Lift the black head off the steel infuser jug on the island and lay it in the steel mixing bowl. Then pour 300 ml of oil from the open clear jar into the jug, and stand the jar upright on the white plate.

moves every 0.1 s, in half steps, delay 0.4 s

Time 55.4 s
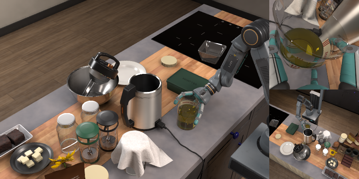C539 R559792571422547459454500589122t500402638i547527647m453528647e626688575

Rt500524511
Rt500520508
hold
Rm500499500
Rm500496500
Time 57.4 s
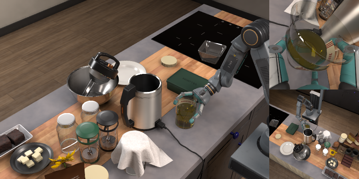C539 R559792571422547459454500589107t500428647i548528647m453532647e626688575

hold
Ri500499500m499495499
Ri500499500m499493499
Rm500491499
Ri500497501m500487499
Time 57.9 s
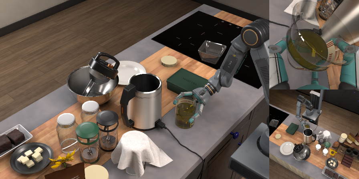C539 R559792571422548459454500589105t500428646i547528646m453530647e626688575

Ri501496501m501483500
Rt500515501i500495501m502480500
Rt500528501i500495500m503479499
Rm504479499
Rt500527502i500496499m505478499
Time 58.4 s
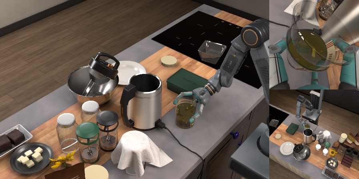C539 R559792571422547459454500589106t500428646i547528647m452530646e626688575

Rm506478499
Ri500495498m508477498
Rm508477497
hold
hold
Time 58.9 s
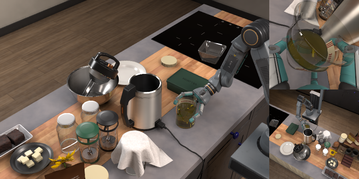C539 R559792571422547459454500589104t500430646i547527647m452528647e626688575

hold
R499490502
R501476503
R499450509500502500500
R499428518500506500500
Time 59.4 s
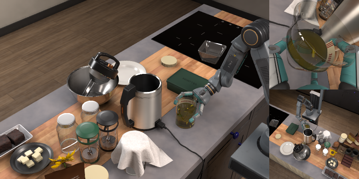C539 R559792571422547459454500589103t500430646i546527645m453528647e626688575

R495412545500512500500
R489410572500520500500
R486410593500526500500
R482412600502530501500
R475412601503530499500
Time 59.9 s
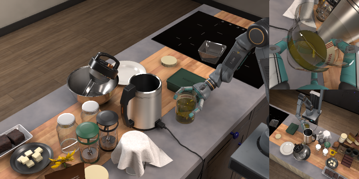C539 R558784573421548461456500590103t500431646i545528645m452529647e630684571

R464412595503532499500
R450410587503532499500
R439410578502532501500
R424410567502532501500
R414412557502532501500
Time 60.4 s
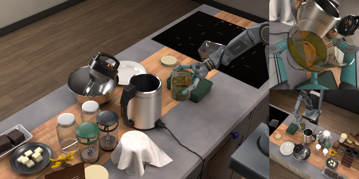C539 R553765594415549478474499597103t500431646i545528645m452529647e640679564

R406412547502532501500
R405414540504530500500
R411422530513522498500
R423434518523512497500
R449458501531498495500
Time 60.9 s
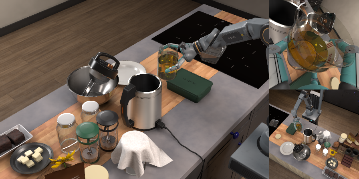C539 R537746610413549499498498600103t500431646i545528645m452529647e639678560

R472478489537486491500
R484492479538478490500
R483494477538476490500
R482498476538476490500
R481500473536476489500
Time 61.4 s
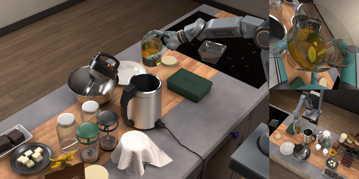C539 R520733615415551515507483598103t500431646i545528645m452529647e633679558

R480502470536476489500
R481502468536476489500
R481502473536476489500
R484500479536476489500
R486498488533478491500
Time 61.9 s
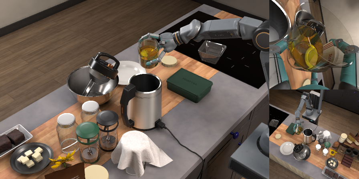C539 R515733610416553515488455588103t500431646i545528645m452528647e631679556

R491496492527480493500
R494496494520486493500
R499496495512490495500
R499494497506496497500
R503494499503498499500
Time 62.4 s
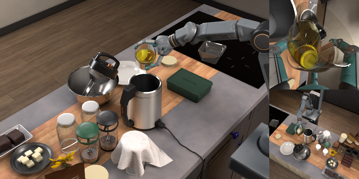C539 R511735605417554515469434569103t500430646i545528645m452528647e628680555

hold
hold
hold
hold
hold
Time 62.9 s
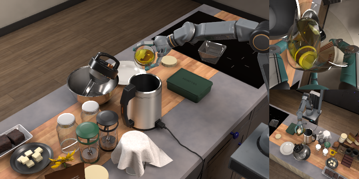C539 R510735604418555515463430561103t500430646i545528645m452528647e627680555

hold
R505494499
hold
hold
R504496500
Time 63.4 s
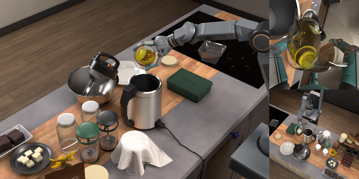C539 R510735604418555515464430561103t500430646i545528645m452528647e627680555

hold
R504496500
hold
hold
hold
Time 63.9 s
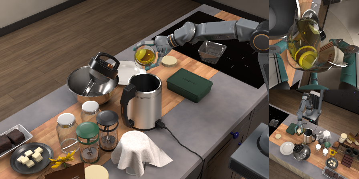C539 R510734604418555515464430561103t500430646i545528645m452528647e627680555

hold
hold
hold
hold
R500494500505496499500
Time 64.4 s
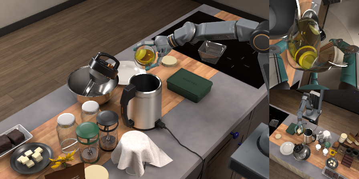C539 R510734604418555515464430561103t500430646i545528645m452528647e627680555

R498492499514492496500
R496490500519488495500
R494490499522486494500
R494490499522486494500
R492490498523484492500
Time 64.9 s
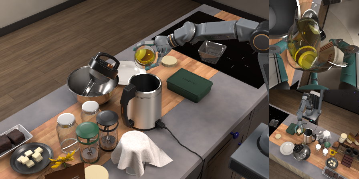C539 R510734604418555515463429559103t500430646i545528645m452528647e627680555

R490488497523484492500
R491490495523484492500
R491490495522486494500
R494490494519486495500
R498492496514490496500
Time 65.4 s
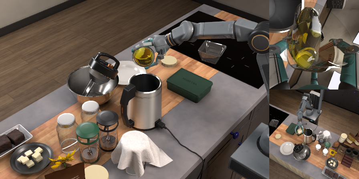C539 R508733604419556515454422542103t500430646i545528645m452528647e626681555

R499492497508494498500
R501494498505496499500
R501494498505496499500
R501494498
R501492498504496498500
